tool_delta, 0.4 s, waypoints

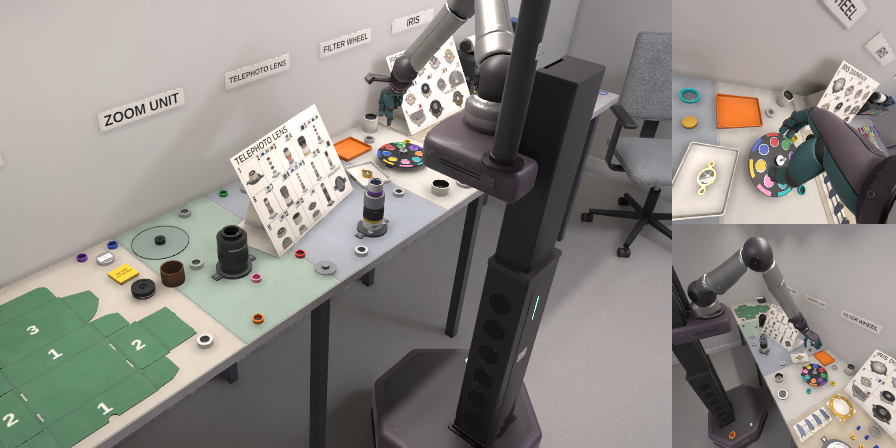R 194 871 1880, 0 100 0, -16 0 99, 54, tips 15 12 124, 24 82 125, 7 81 126, -10 40 66, -21 39 60. Base. Camera 1056, 2 57 82, 100 -3 0

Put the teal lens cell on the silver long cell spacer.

R672559524500500466499t500499500i500501500m500500500r500500500l501499500 B500500500
